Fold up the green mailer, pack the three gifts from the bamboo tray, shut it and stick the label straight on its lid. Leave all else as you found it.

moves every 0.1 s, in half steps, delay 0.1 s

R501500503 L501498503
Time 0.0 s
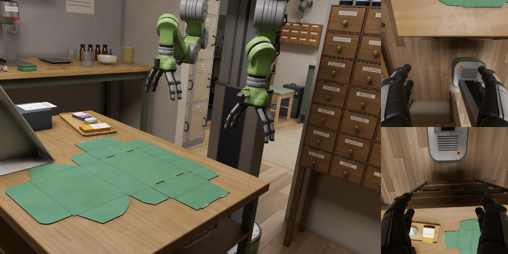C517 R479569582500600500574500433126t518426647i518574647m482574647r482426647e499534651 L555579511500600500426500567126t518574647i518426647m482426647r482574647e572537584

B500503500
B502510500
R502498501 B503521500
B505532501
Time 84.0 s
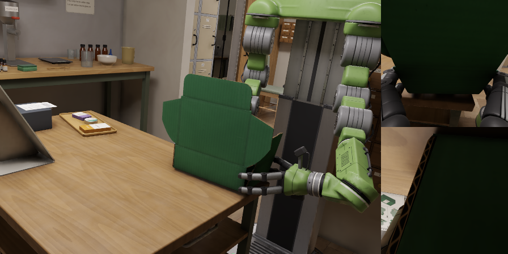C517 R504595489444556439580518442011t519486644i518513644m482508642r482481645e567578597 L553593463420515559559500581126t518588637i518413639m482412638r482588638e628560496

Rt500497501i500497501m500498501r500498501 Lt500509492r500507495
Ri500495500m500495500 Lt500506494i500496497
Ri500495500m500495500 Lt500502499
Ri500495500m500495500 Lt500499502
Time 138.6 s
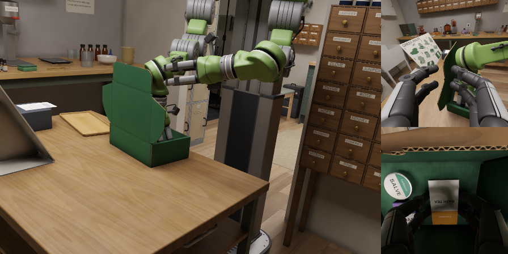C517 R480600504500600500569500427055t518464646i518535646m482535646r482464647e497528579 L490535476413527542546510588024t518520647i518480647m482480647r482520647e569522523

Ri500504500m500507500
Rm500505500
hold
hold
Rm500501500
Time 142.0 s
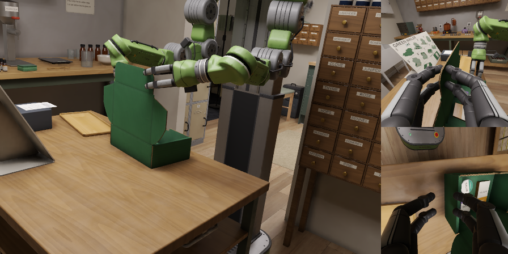C517 R454586541526593472563462433034t518474646i518525646m482525646r482475646e489534616 L476540484414528542546509588001t518509647i518492647m482491647r482508647e563526528

L511502509472518526500t500483491i500525486m500525486r500478487
L513504510466522531500m500524487r500478488
L513504512462522530500
Ri500499500 L513506512460522529500
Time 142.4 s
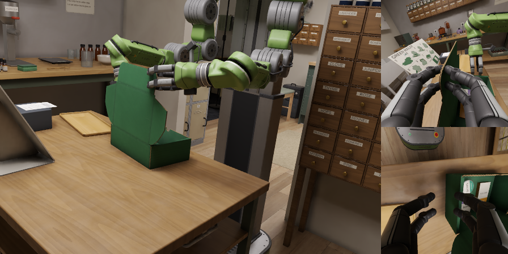C517 R454586541526593472563462433037t518474646i518528647m482526647r482475646e489534616 L478540485415523547552530580000t518506646i518492647m482493646r482507646e563528526

Ri500498499 L512506513458522529500t500486493m500522488
Ri500497499 L510508513456520528500
L508510512455518525500
L508512512454516523500
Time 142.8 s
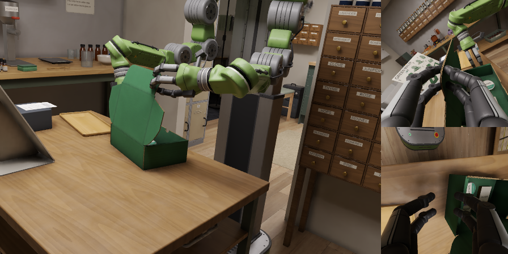C517 R455586541526593473563462432036t518474646i518527647m482526647r482475646e490534616 L480542487418520554553561559000t518505645i518492647m482495646r482509646e563530525

L508514512452516522500
L506516511451514521500m500519489r500474486
L504518510449512520500r500473484
Rm500502501 L503518510449508520500
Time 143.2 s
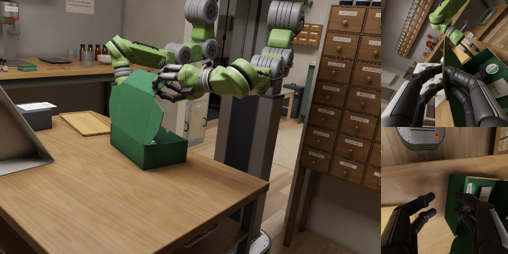C517 R455586541525593473563463432035t518474646i518526647m482526647r482475646e490534616 L482544489421524556546584530000t519505645i518492646m482496645r482509647e563532524

L501518509449504518500
L499518508450502517500
L499516508453500515500i500523488
Rm500504500 L500514506458498513500
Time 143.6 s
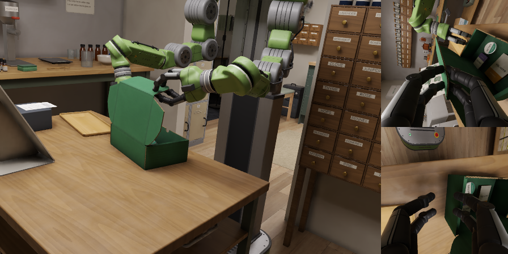C517 R455586541525593473563463432035t518474646i518526647m482525647r482475646e490534616 L483547490420531551534594496000t519506646i518494645m482495645r482509647e565536528

L498514506463496511500
L499512504467496513500t500484492i500522490m500518490r500474485
L499512504470496511500t500487494i500516493m500514493r500480489
Rm500505501 L499508504480496507500t500495498i500506498m500505498r500493497
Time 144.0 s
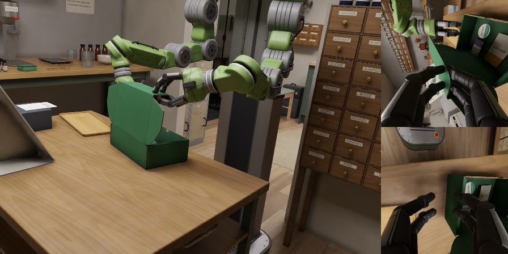C517 R455586541526593473563463432035t518474646i518526647m482524646r482475646e490534616 L483550490417535543524593471000t519508647i518494645m482496645r482509647e567541533

L499504504491496501500t500500499i500499500m500499500r500500499
Lt500501499r500501499
Lt500501499i500498500m500498500r500501499
Rm500505502 Lt500502500i500498500m500497500r500501499
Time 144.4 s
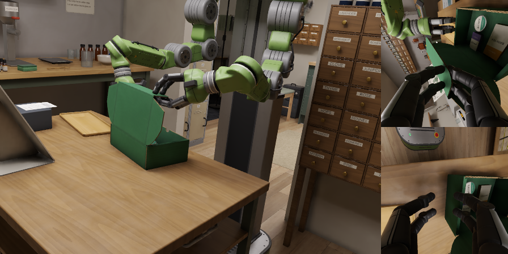C517 R455586541526593473563463432035t518474646i518526647m482525646r482475646e490534616 L483551490415536539522590463001t519510647i518493645m482494645r482512647e567543535

Rm500506502 Lt500505500i500494500m500492500r500504499
Lt500510501i500485502m500484501r500509500
Lt500509500i500483502r500509500
Lt500506500i500486502m500492501r500506500
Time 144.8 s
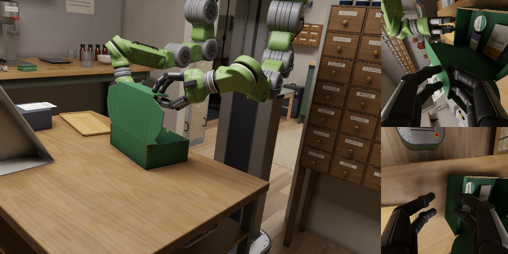C517 R454586541526593473563463432035t518474646i518526647m482525647r482475646e490534616 L483551490415537538522590463014t519515647i518485645m482487646r482516646e568544535

Li500491501
hold
L502498501503500499500i500499500
L505492498521500491500i500503500
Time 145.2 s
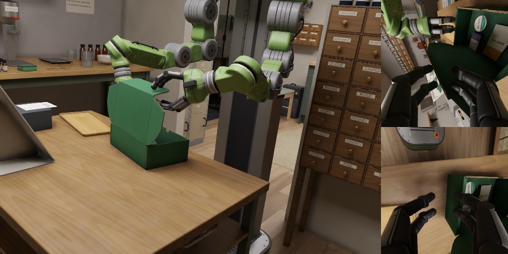C517 R454586541526593473563463432035t518474646i518526647m482525647r482475646e490534616 L483551490415537538522590464036t519521647i518469647m482479646r482521647e568544535

L507484494541500484500i500505500
L510480491551500482500i500506500
L515480489551498482500i500507499
Rm500499499 L519480486546496482500i500506499
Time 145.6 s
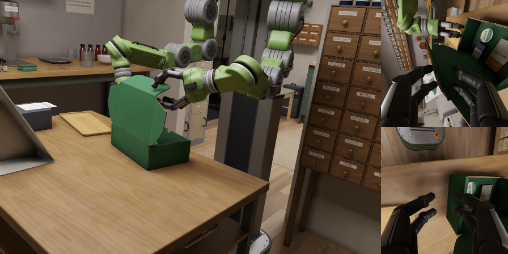C517 R455587541526593473563463432035t518474646i518526647m482529648r482475646e490534616 L484549489418534547531594486034t519521647i518471647m482479646r482522647e566539530

L519480484543494483500i500506499
Rm500498499 L521478485543494483500
R499492504m500497499 L522480483544494481500i500502500
R493464508m500498500 L528478473543490479500i500500501
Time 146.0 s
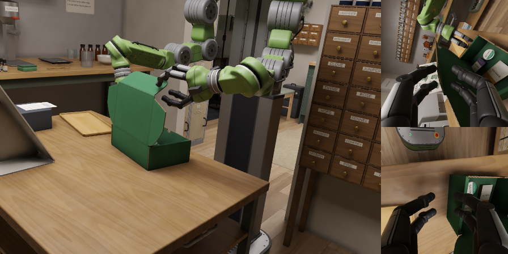C517 R455587541526593473564463432035t518474646i518526647m482528647r482475646e490534616 L488545486420527554542589518028t519521647i518478646m482479646r482522647e566532524

R488434514499506497500t500501500i500499500m500497500r500501500e490480498 L534480464538484474500i500500501
R484426517500524489500t500503500i500495499m500496499r500505499e490486504 L527486466525474469500i500501500r500499500
R484436517499542482500t500502500i500498500m500498500r500502500e490494509 L514496476510470465500t500499500i500502499m500501500
R483442517498552478500t500504499i500493498m500494498r500506498e491496511 L503504482502468462500
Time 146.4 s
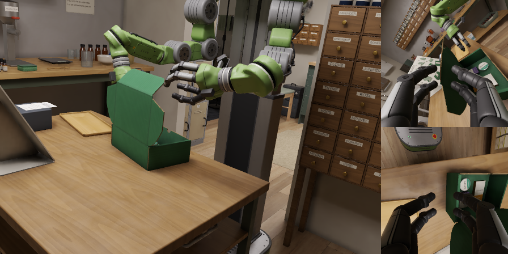C517 R452576543526592471558461428033t518476646i518524647m482525646r482476646e489531616 L493541479419527552553572545027t519521647i518478647m482478647r482521647e568526521

R483444517499554476500t500501500i500500501m500499500r500500501e493498512 L496506483501468460500i500501500
R483446517499554476500t500503499i500496499m500496499r500504499e494500510 L491508484501466460500m500501500r500499500
R483448517501554477500t500500501i500501501m500501501r500499501 L491510484501466460500t500499500i500501500m500501500
R483446515501552477500t500502500i500496499m500497500r500504499 L492510482501468460500t500496499i500505499m500505499r500495499
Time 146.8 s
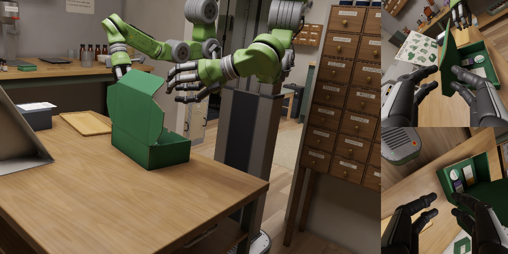C517 R449564545527587460520454414027t518478646i518521646m482521646r482479646e488531619 L493543474420549533559555560025t519520647i518479647m482479646r482521646e568526525

R484448513498552478500t500500501i500501501m500500501r500499501 L492506482501468460500t500499500i500501500m500501500r500499500
R482452508498554478500 L492508482499468459500
R478458500500554478500i500501500 L493508484500470463500
R474468485500552478500r500500501 L495504491499480476500
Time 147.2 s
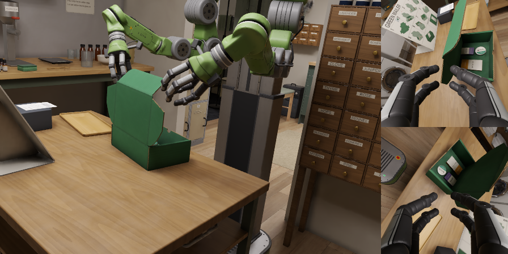C517 R445554547524583449479453414025t518479647i518520647m482520646r482480646e488528623 L492546469432571517557537574021t519518646i518481646m482482646r482518646e564523527

R470476473498552478500t500501500i500499500r500501500
R466486461498550478500m500499500
R465490454499550480500t500502500i500499500m500498500
R463492448499550480500t500504499i500495499m500495499r500506499
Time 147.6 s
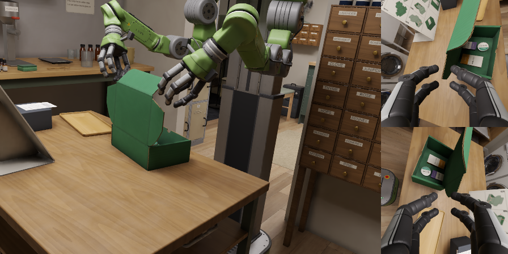C517 R438549542517580442442460429024t518480647i518520647m482521646r482480647e486526621 L491547468439578511554531578022t519519647i518481646m482481646r482519646e562522527

R466494452499548482500t500501500i500499500m500499500r500501500
R478496469498532488500
Re482542480
Re484542487
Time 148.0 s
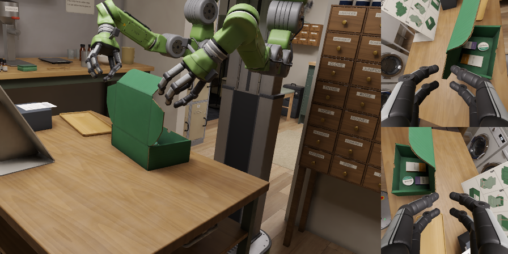C517 R431547532508578438419469451020t518482646i518518646m482518646r482482646e483525617 L491547468438578511554531578022t519519647i518481646m482481646r482519646e562522527

Re484542485
Re483542484
Re483540484 L502498501
R500500500
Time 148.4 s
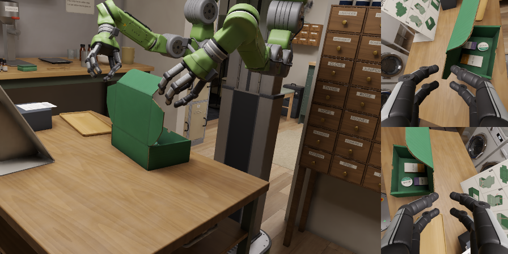C517 R431547532507578437418469452021t518482647i518518646m482519646r482481647e483525617 L491547468438578511554531578022t519519647i518481646m482481646r482519646e562522527

hold
R502500501
hold
Re482540486
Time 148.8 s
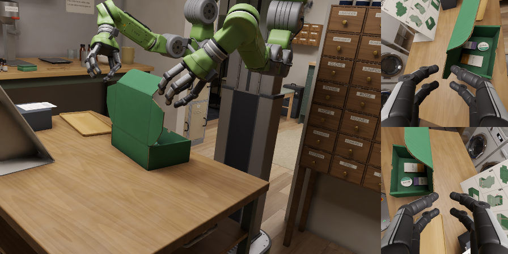C517 R431548532507578438418469451021t518482647i518518646m482519646r482481647e483525617 L491547468438578511554531578022t519519647i518481646m482481646r482519646e562522527

Re483540484
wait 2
R525510497496510505500 L496512490496508505500i500501500m500501500r500499500
R546520493492518510500t500502500i500498500m500498500r500502500 L490524483492514510500t500498500i500502500m500502500r500498500
R547532485494514509500t500503499i500496499m500496499r500505499 L486536492t500497499i500504499m500504499r500497499
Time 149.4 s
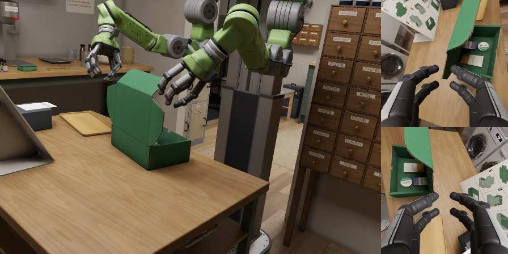C517 R432548531505577437418467454021t518482647i518518646m482519646r482481647e485527618 L491548467438577511555533577022t519519647i518481646m482481646r482519646e562522527

R532538479t500502500i500498500m500498500r500502500 L483540510t500494498i500509497m500508497r500492497
R520544478t500502500i500498500m500498500r500502500 L481542520499500502500t500497500i500503500m500503500r500497500
R512540481498500499500t500505499i500494498m500494498r500506498 L481536520t500499500i500502500m500502500r500498500
R506524490t500501500i500499500m500500501r500501500 L488520513t500501501i500498502m500498502r500502502
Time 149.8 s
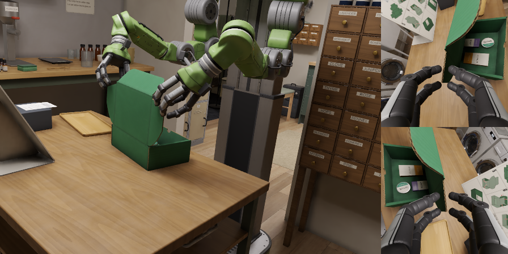C517 R440556527498576435416463460016t518484646i518516646m482516646r482484646e492533620 L487556467436575513557536574011t519514645i518487645m482487645r482513645e561526527

Rt500503499i500495499m500496499r500505499 Lt500499500i500501500m500501500r500499500
Rt500499501i500502501m500501501r500498501 L503498503t500495499i500507498m500506498r500494498
Rt500501501i500500501m500499501r500500501 Lt500497500i500503500m500503500r500497500
Rt500501500i500499500m500499500r500501500 Lt500499500i500502500m500502500r500498500
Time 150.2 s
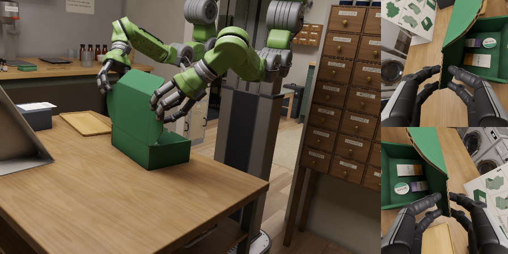C517 R440559525498575434416463460009t518487646i518512645m482513646r482488646e493534621 L485559469435575512557537574009t519513646i518488646m482488645r482513645e561528528

Rt500505498i500493498m500492498r500508498 Lt500498499i500505498m500505498r500495498
Rt500501500i500500501m500499500r500501500 Lt500493497i500512495m500511495r500489495
Rt500503499i500497499m500496499r500503499 Lt500493497r500490496
Rt500505498i500493497m500493497r500507497
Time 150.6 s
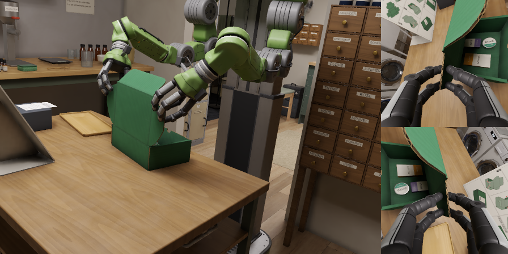C517 R440559525498575434416463460004t518490645i518510645m482510646r482491645e493534620 L486559469435575512557537574001t519509645i518492645m482492644r482509644e561528528

Rt500507497i500490495m500489495r500510495 Li500508497m500508497
Rr500509496
Rt500506498i500491496r500509496
hold
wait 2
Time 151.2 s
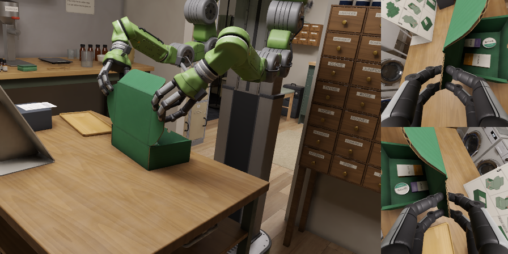C517 R440559525498575434416463460000t518492645i518508645m482508645r482492645e492534620 L486559469436575512557537574000t519509645i518493645m482492644r482508644e561528528

hold
R501496503
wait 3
R509498506503516493500t500511495i500484493m500484492r500516493e504506500 L507498509507486494500t500490496i500515492m500515493r500484493
R516498509507532483500t500516492i500477488m500477487r500523488e507514499 L513500516515470491500t500485493i500522487m500522488r500477488
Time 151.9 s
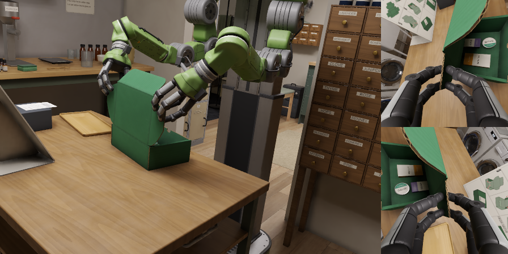C517 R440559525498575434416463460000t518492645i518508645m482508645r482492645e492534620 L486559469436575512557537574000t519509645i518493645m482492644r482508644e561528528

R520498510507538477500t500516491i500477487m500476486r500523487 L514498519518462488500i500523487m500523487
R517498507505538476500t500516491 L511498520520462489500r500478488
R513498501503536475500r500521488 L506498517521462491500r500479488
R508500497504536474500i500479488 L500502515525462493500t500486492
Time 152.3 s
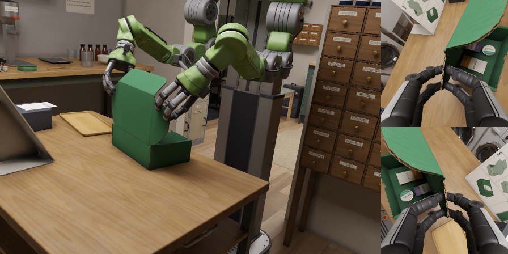C517 R443559527494579439405477480000t518493645i518506644m482508645r482494644e495535621 L488559471439579507540523589000t519508645i518494644m482492644r482506644e562529533

R501500492500536472500 L492500514526462495500m500524487
R495498485498536473500 L487500512525462497500
R489498480494534472500 L482500512523462501500
R482498475490534472500 L480500511523462503500t500485492i500520489m500523488
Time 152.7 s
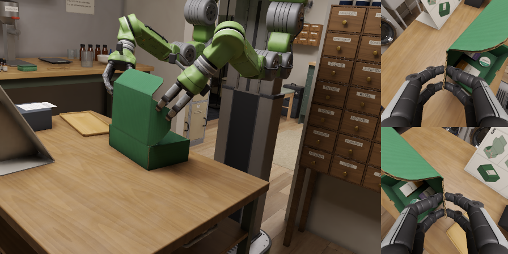C517 R443560525494581442400496505000t518493645i518506644m482507644r482494644e494532619 L487559473441581504515506599000t518508645i518495644m482493644r482506644e562528536

R480502475484532474500 L476500512524462505500
R480504475479532477500i500480489m500478488 L474500511523462507500
R481506477473530481500 L473502513521462513500
R482508480467528487500 L475504514517462516500
